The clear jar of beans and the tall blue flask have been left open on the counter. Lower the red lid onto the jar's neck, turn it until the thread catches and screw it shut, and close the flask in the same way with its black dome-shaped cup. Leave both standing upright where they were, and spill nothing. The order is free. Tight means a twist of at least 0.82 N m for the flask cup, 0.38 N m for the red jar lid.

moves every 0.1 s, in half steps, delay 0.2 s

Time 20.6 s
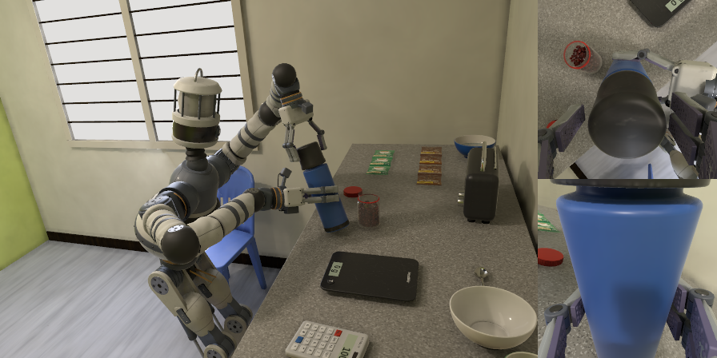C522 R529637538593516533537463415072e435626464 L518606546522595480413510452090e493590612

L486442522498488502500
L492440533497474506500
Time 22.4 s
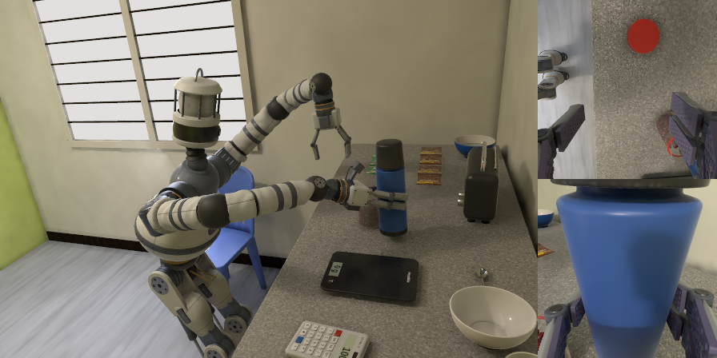C522 R577635520594530519521495402072e459615487 L541625582509599493599491490090e499593637

R529518523504504502500 L538564534497396510500e513520511
R509520511 L536562532499396510500e513520507
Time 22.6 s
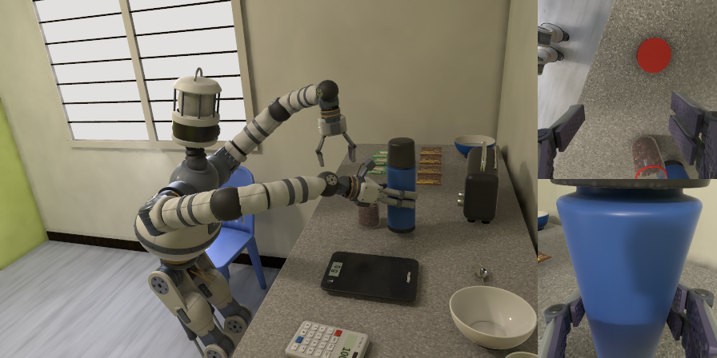C522 R583636524593531518519498402072e464616494 L545632586506600495596495527090e501595639

R500512504 L527548527501418506500e511514505
R498504502 L514522515500460502500
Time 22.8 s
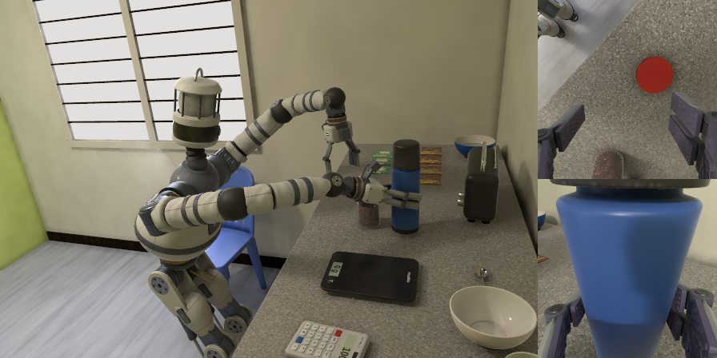C522 R584639525593531517518499402072e466618495 L549639589504600496580499560090e502597639

L502506504500490500500
hold
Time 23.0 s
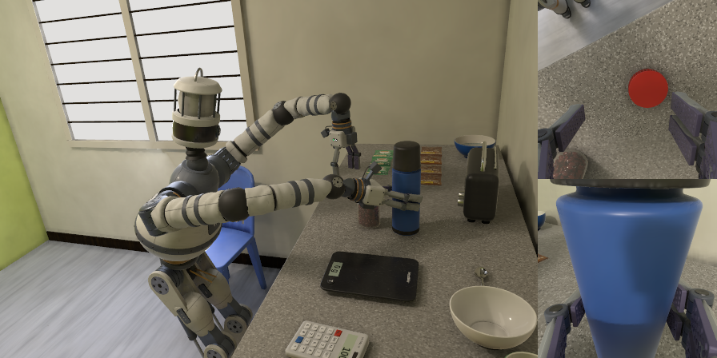C522 R585639525594531517519499402072e466619495 L551642591503600497568500574090e503598640

hold
L498500500
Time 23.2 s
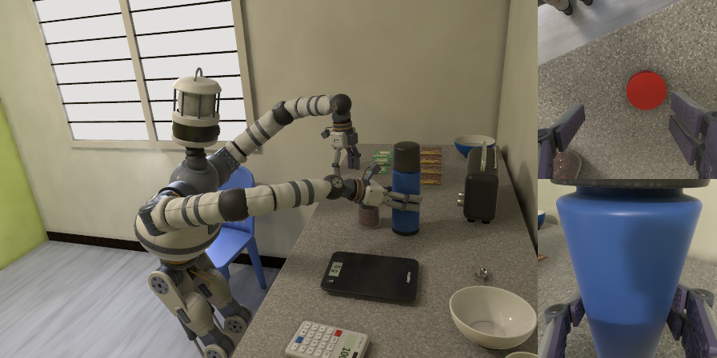C522 R585639525594531517519499402072e466619495 L551641591503600497567500574090e503598640

hold
R498502500500500500528
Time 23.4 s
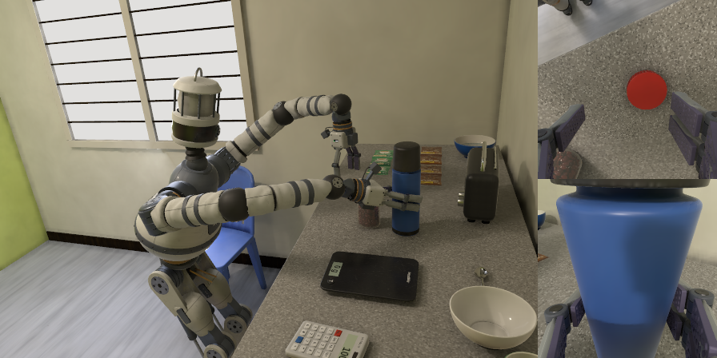C522 R585639525594531517519499402072e466619495 L551642591503600497568500574090e503598640

hold
hold
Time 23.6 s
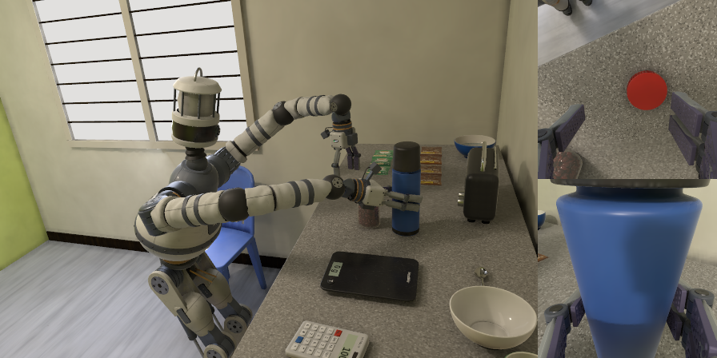C522 R584639525594531517519499402072e466619495 L551642591503600497568500574090e503598640

hold
hold
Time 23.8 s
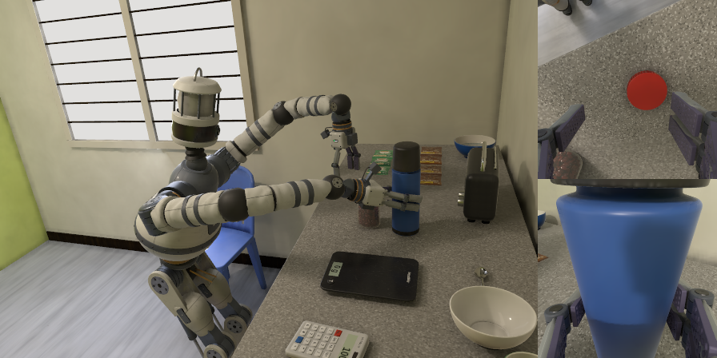C522 R584639525594531517519499402072e466619495 L551642591503600497568500574090e503598640

hold
hold
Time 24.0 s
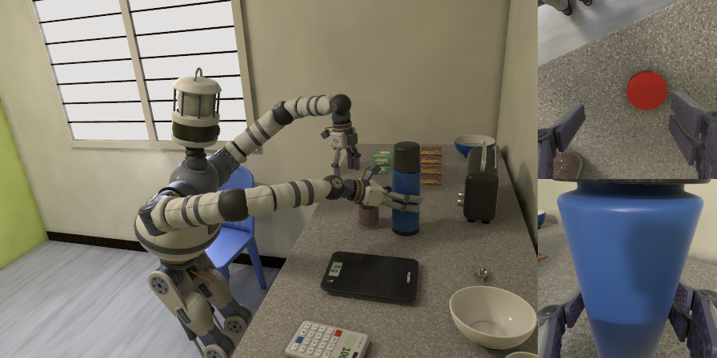C522 R584640525594531517519499402099e466619495 L551642591503600497568500574090e503598640

hold
R486496498 L507512507500480502500
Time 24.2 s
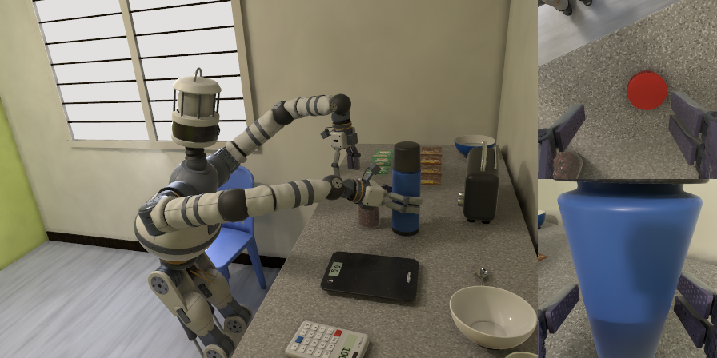C522 R584640525594531517519499402100e466619495 L551642591503600497568500574090e503598640

R459488495 L520534518502444504500
R433478492500502500500 L529548525503422506500
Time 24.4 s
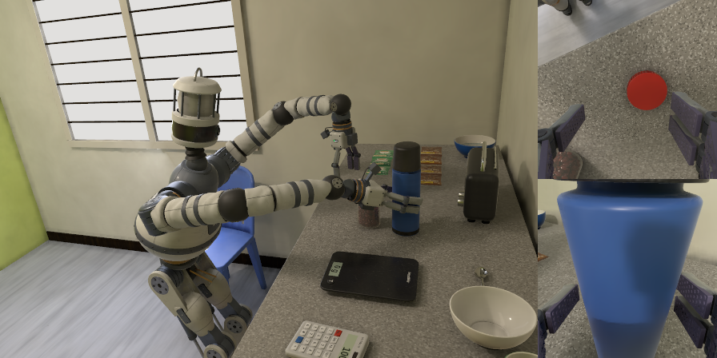C522 R583640525593531517519499402100e465619494 L551642591503600497564500577090e503598640

R413472496 L529546523502424504500
R402474507500502498500 L520532518502446502500
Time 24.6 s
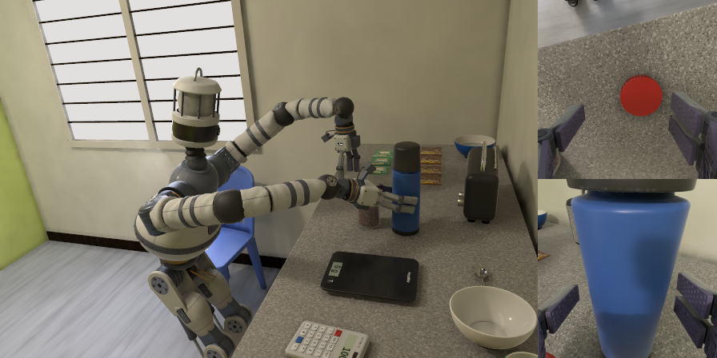C522 R577638524594531517518499402100e461617488 L554647594501600499541500591090e504599639

R400484521502504496500 L509514509500474500500
R405500535502506496500
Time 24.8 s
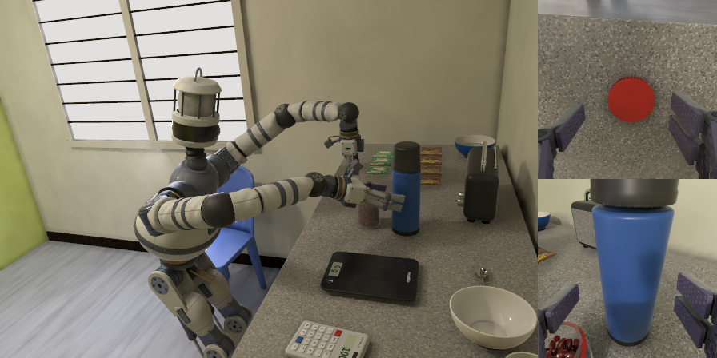C522 R567635525594530516517499401100e455616481 L557651596500600500521500598090e505601639

R415522546501508494500 L500500500500500500500
R429544548501508494500
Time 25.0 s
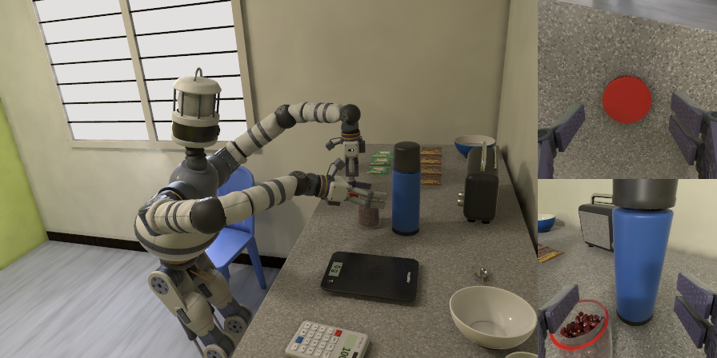C522 R557634528595528513514499401100e450617477 L557652596500600500517500599090e505601639

R447564544503508492500
R468572534503508494500
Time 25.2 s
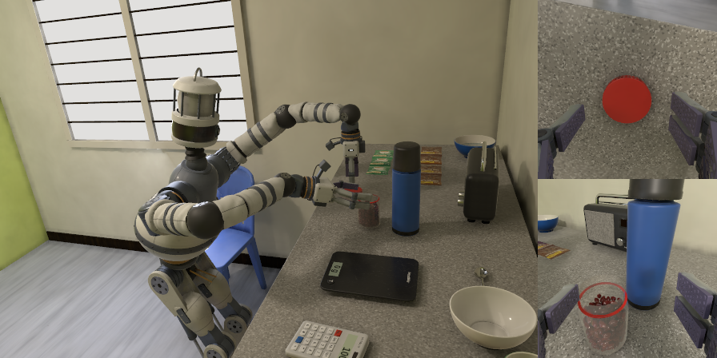C522 R549638533596525510511499401100e450620475 L557652596500600500517500599090e505601639

R483572526503506494500
R494554515502504496500
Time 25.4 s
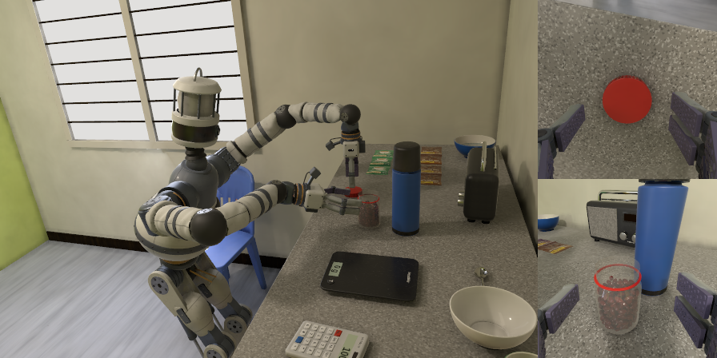C522 R545645537597523508508500400100e452626476 L557652596500600500517500598090e505601639

R499530506
hold
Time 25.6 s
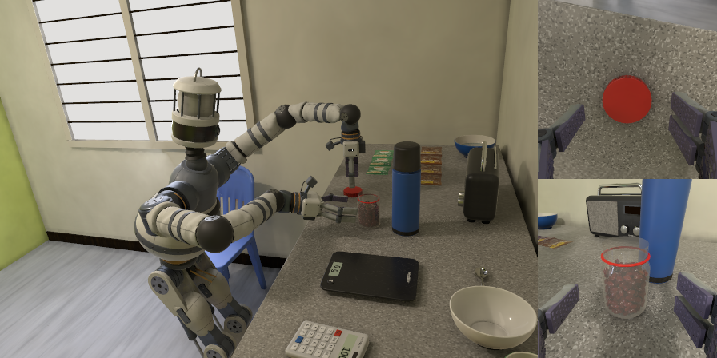C522 R544652538598521506506500400100e455630477 L557652596500600500517500598090e505601639

hold
hold
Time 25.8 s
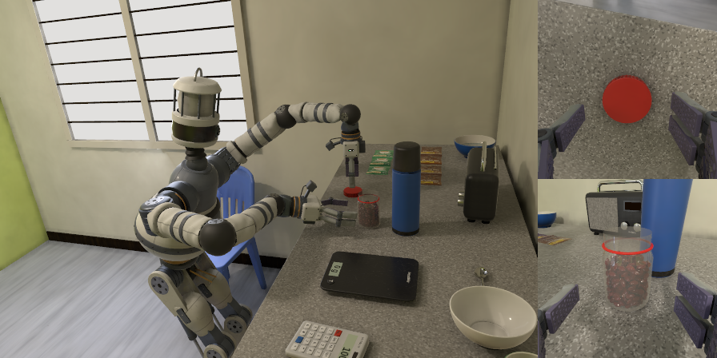C522 R544653538598521506506500400100e455631477 L557651596500600500517500598090e505601639

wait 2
R502498498
L502500500
hold
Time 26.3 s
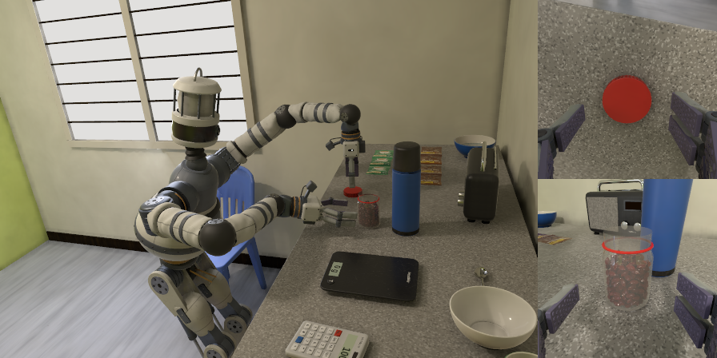C522 R545653538598521506506500400100e455631477 L557652596500600500517500598090e505601639

hold
hold
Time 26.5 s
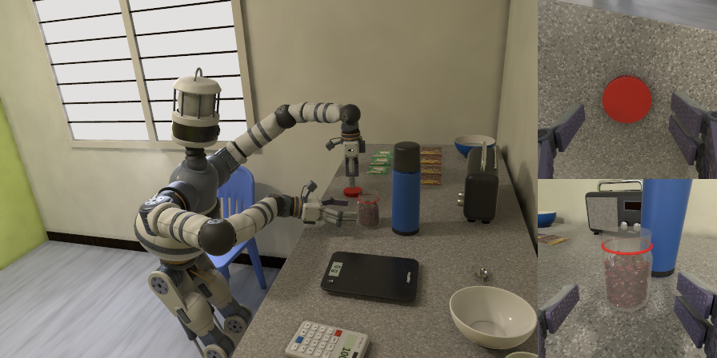C522 R545653538598521506506500400100e455631477 L557652596500600500517500598090e505601638

R524504501 L500520500e507512507
R549508503 L500542500
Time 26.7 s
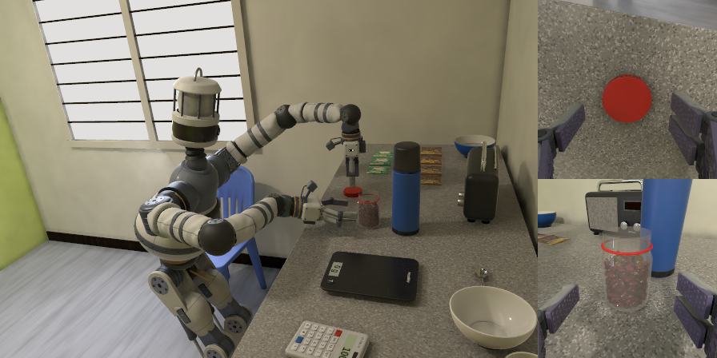C522 R545653538598521506506500400100e455631477 L557652596500600500517500598090e505601638

R559512505 L500552500
R553510504 L500540500
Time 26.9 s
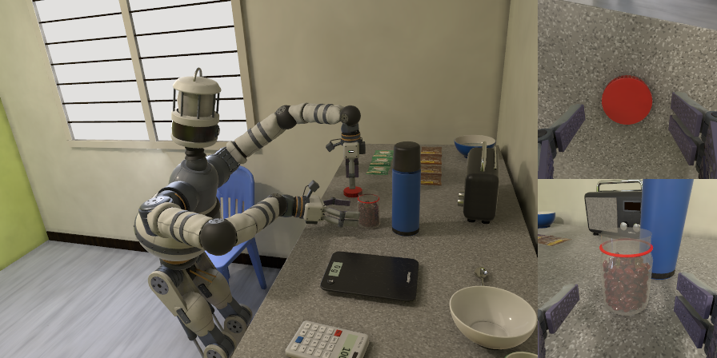C522 R550653538598521506506500400100e457632479 L557656596500600500517500598090e506603640

R545510503 L498522498
R539508504 L500508500
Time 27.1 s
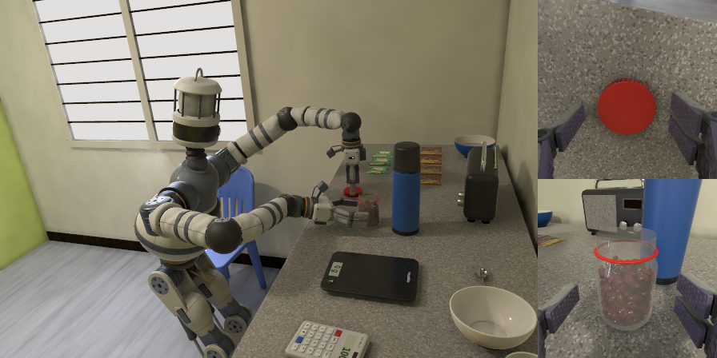C522 R555655539598521506506500400100e459632481 L557660596500600500517500598090e507604641

R525506503
hold
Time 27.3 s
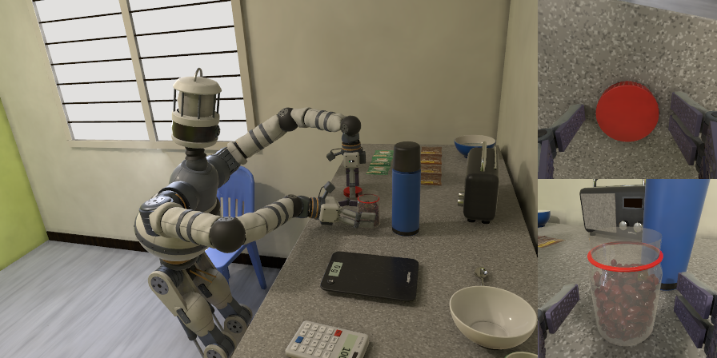C522 R560655539598521506506500400100e461633484 L557661596500600500517500598090e507605641

hold
hold
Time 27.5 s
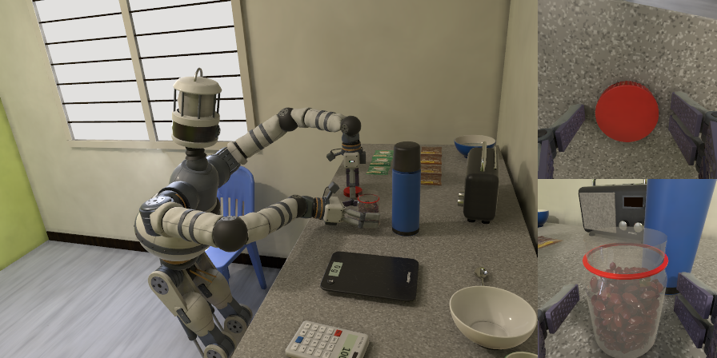C522 R561656539598521506506500400100e462633484 L557661596500600500517500598090e507605641

hold
R500500500500500500460 L500500500500500500460
R500500500500500500460 L500500500500500500460
R500500500500500500460 L500500500500500500460
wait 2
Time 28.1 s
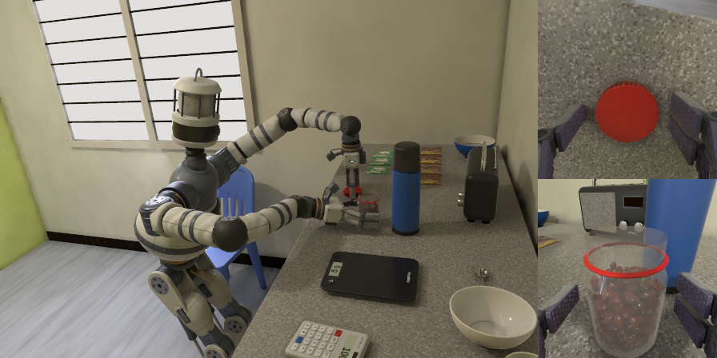C522 R561656539598521506506500400100e462634484 L557661596500600500517500598090e507605641

R500500500500500500460 L500500500500500500460
R500500500500500500460 L500500500500500500460
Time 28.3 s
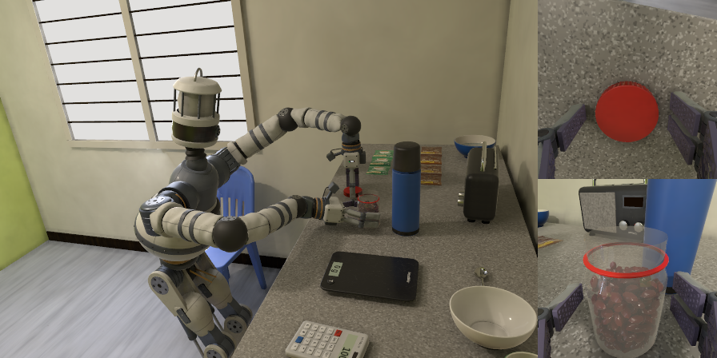C522 R561656539598521506506500400071e462634484 L557661596500600500517500598071e507605641

R500500500500500500490 L500500500500500500490
R500500500500500500490 L500486498500498500490
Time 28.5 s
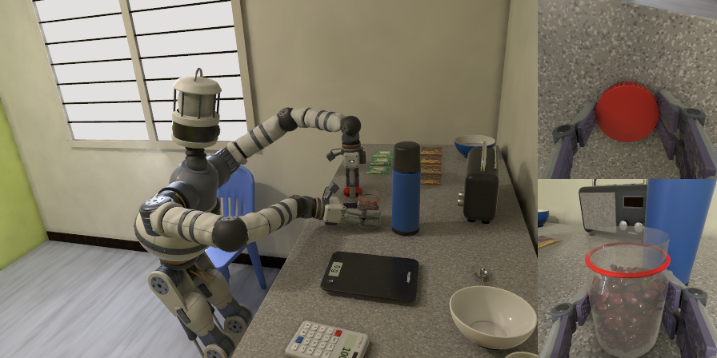C522 R561656539598521506506500400064e462634484 L557661596500600500517500598063e507605641

R500500500500500500490 L498460496500496500490
L495438491500488500500
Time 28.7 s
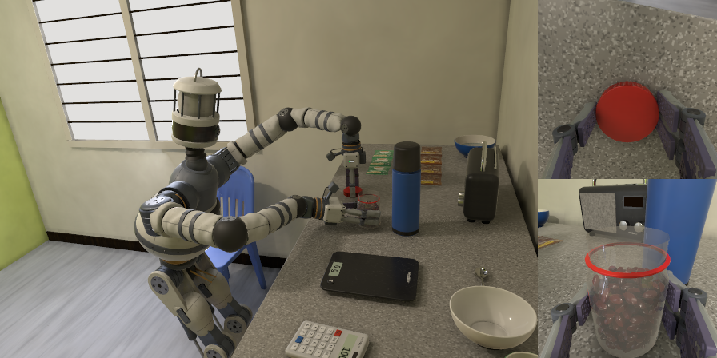C522 R561656539598521506506500400064e462634484 L557661596500600500517500598063e507604641

L490428481502476500500
R498494502 L480428464502456500500
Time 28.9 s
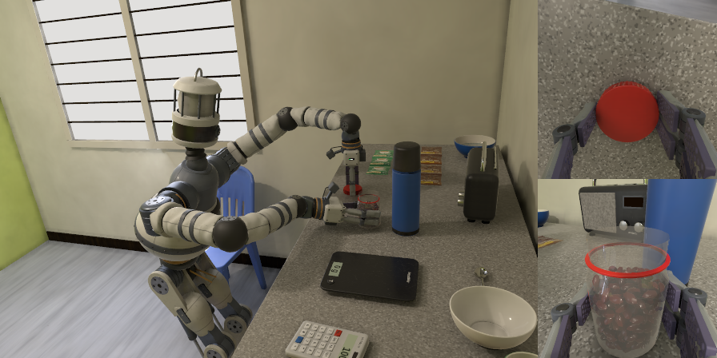C522 R561656539598521506506500400064e462634484 L557656595500600500515500599063e505602639

R494486505500502500500 L470434449500436500500e483472456
R484480520500504500500 L465440438500422500500e482476450
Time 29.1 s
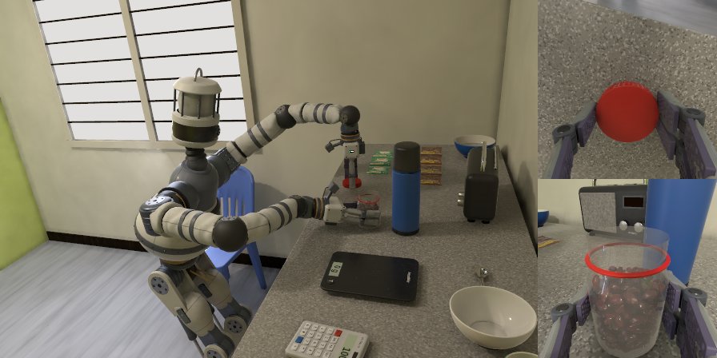C522 R561656539598521506506500400064e462633484 L555648593500600500504500600063e504598635

R470484540500508500500 L460444432500414500500
R460488555500514500500 L460448430500412500500
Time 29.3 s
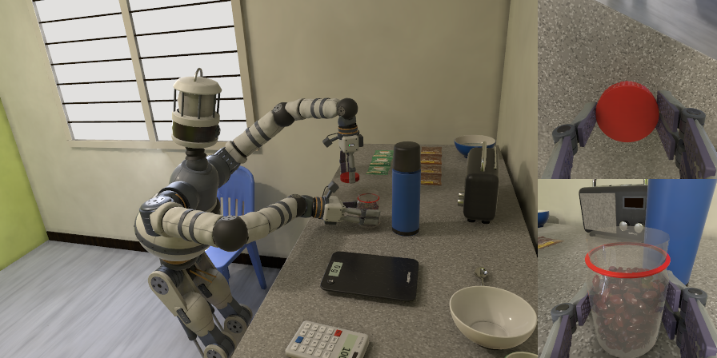C522 R560654540598521505505500400064e462632485 L552642587500600500479500598063e502596630

R451498566500516500500 L460454430498412500500
R448500572500518500500 L465464438498422500500
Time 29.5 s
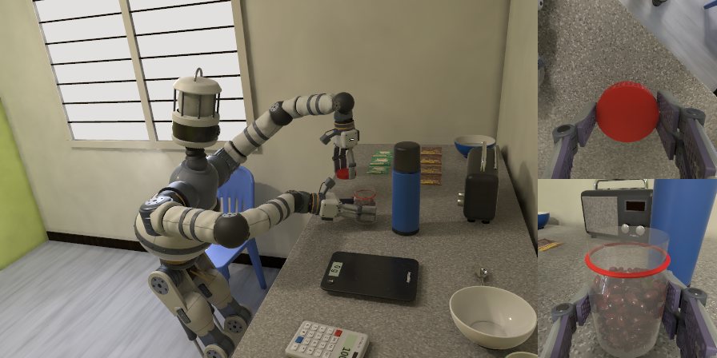C522 R556653544598521502502500400064e465631488 L548636580500600501450499586063e499593623

R446502573500518500500 L470478449500434500500
R449504566500516500500 L480492464500454500500
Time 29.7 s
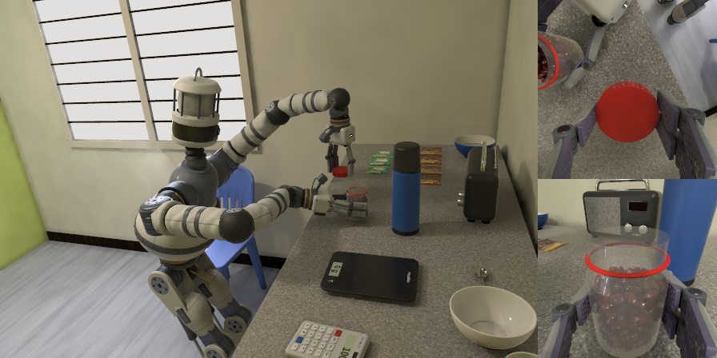C522 R551653551598521496496500400064e468631495 L544631573500600500426500567063e496591617

R460508555500512500500
R472512539500508500500 L497506492498492500500
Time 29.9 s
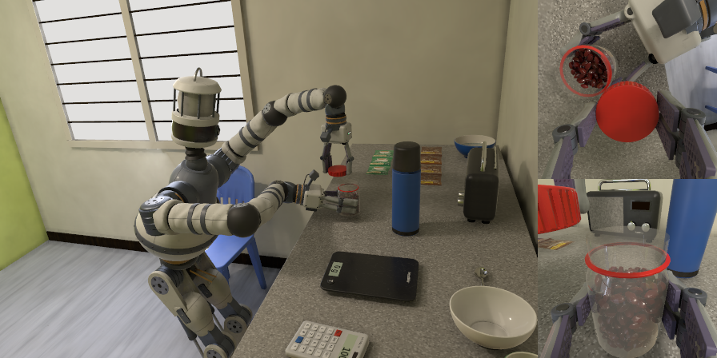C522 R546653559597521490490500401064e472631502 L541629568500600501413499549063e495591613

R486516520 L497516494498492500500
R495514507500502500500 L495518494500490500500
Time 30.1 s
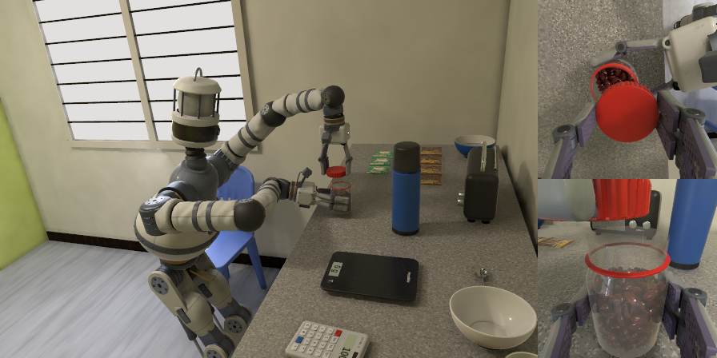C522 R542654564597521486486500401064e474632507 L540629567500600501411500545063e494591613

L498510496
R500502500
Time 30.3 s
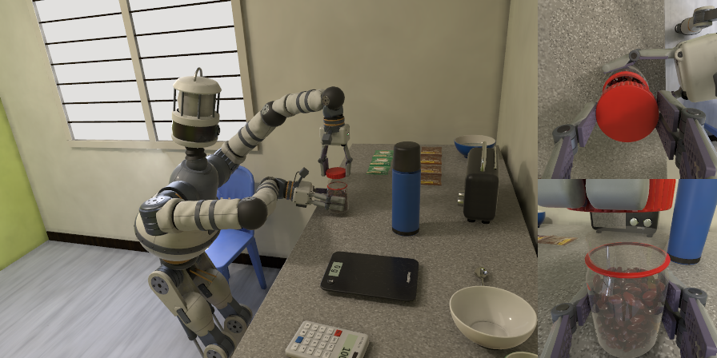C522 R541656565597521485485500401064e474633508 L540631566500600500409500541063e494591613

hold
hold
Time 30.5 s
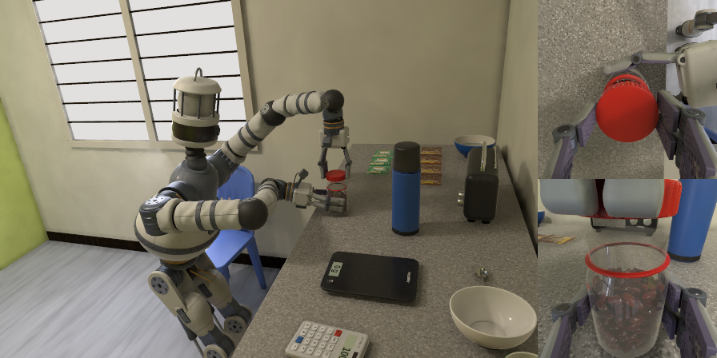C522 R541656566597521485484500401064e474633508 L539632566500600500408500540063e494591613

L500508498
L500516498498500498500
